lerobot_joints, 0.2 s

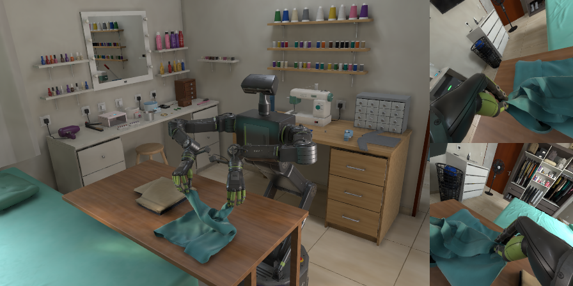R joints 93 36 -93 103 -132 51 -104, 581 -40 933, 20 31 -93, 95 17 26, 2, tips 17 36 124, 23 51 126, 4 54 124, -12 44 120, -27 49 110. L joints 99 36 -98 108 57 -97 111, 527 172 914, 9 0 -100, -78 -62 -7, 0, tips 16 -37 125, 22 -50 125, 8 -50 127, -13 -47 121, -28 -49 109. Torso joints 326. Base. Camera 1486 990 1644, -69 -64 -34, -67 74 -5
{"right_j1.pos": 92.7, "right_j2.pos": 36.3, "right_j3.pos": -93.5, "right_j4.pos": 102.6, "right_j5.pos": -131.5, "right_j6.pos": 50.5, "right_j7.pos": -103.5, "right_grip.pos": 2, "right_thumb_x.pos": 16.8, "right_thumb_y.pos": 36.1, "right_thumb_z.pos": 124.4, "right_index_x.pos": 22.5, "right_index_y.pos": 51.5, "right_index_z.pos": 126.1, "right_middle_x.pos": 3.7, "right_middle_y.pos": 53.8, "right_middle_z.pos": 124.0, "right_ring_x.pos": -11.8, "right_ring_y.pos": 43.5, "right_ring_z.pos": 120.2, "right_little_x.pos": -27.2, "right_little_y.pos": 49.2, "right_little_z.pos": 109.5, "left_j1.pos": 99.4, "left_j2.pos": 35.9, "left_j3.pos": -98.5, "left_j4.pos": 108.4, "left_j5.pos": 56.7, "left_j6.pos": -96.7, "left_j7.pos": 110.9, "left_grip.pos": 0, "left_thumb_x.pos": 15.5, "left_thumb_y.pos": -36.8, "left_thumb_z.pos": 125.2, "left_index_x.pos": 22.0, "left_index_y.pos": -50.0, "left_index_z.pos": 125.5, "left_middle_x.pos": 8.0, "left_middle_y.pos": -49.6, "left_middle_z.pos": 126.6, "left_ring_x.pos": -12.6, "left_ring_y.pos": -46.8, "left_ring_z.pos": 121.2, "left_little_x.pos": -27.9, "left_little_y.pos": -48.9, "left_little_z.pos": 108.7, "t1.pos": 326.4, "forward.pos": 0.0, "left.pos": 0.0, "turn_left.pos": 0.0}

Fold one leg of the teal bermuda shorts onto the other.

{"right_j1.pos": 95.8, "right_j2.pos": 35.9, "right_j3.pos": -93.5, "right_j4.pos": 103.1, "right_j5.pos": -129.8, "right_j6.pos": 53.6, "right_j7.pos": -103.5, "right_grip.pos": 0, "right_thumb_x.pos": 18.7, "right_thumb_y.pos": 64.4, "right_thumb_z.pos": 111.2, "right_index_x.pos": 18.7, "right_index_y.pos": 31.6, "right_index_z.pos": 117.1, "right_middle_x.pos": 4.1, "right_middle_y.pos": 48.8, "right_middle_z.pos": 121.4, "right_ring_x.pos": -11.7, "right_ring_y.pos": 43.4, "right_ring_z.pos": 120.2, "right_little_x.pos": -27.1, "right_little_y.pos": 49.7, "right_little_z.pos": 109.5, "left_j1.pos": 101.9, "left_j2.pos": 38.8, "left_j3.pos": -97.2, "left_j4.pos": 109.1, "left_j5.pos": 57.0, "left_j6.pos": -94.2, "left_j7.pos": 103.3, "left_grip.pos": 0, "left_thumb_x.pos": 18.5, "left_thumb_y.pos": -68.9, "left_thumb_z.pos": 110.4, "left_index_x.pos": 19.1, "left_index_y.pos": -33.4, "left_index_z.pos": 117.6, "left_middle_x.pos": 5.2, "left_middle_y.pos": -39.2, "left_middle_z.pos": 121.4, "left_ring_x.pos": -12.6, "left_ring_y.pos": -46.9, "left_ring_z.pos": 121.2, "left_little_x.pos": -27.8, "left_little_y.pos": -48.7, "left_little_z.pos": 108.7, "t1.pos": 326.1, "forward.pos": -0.1, "left.pos": 0.0, "turn_left.pos": 0.0}
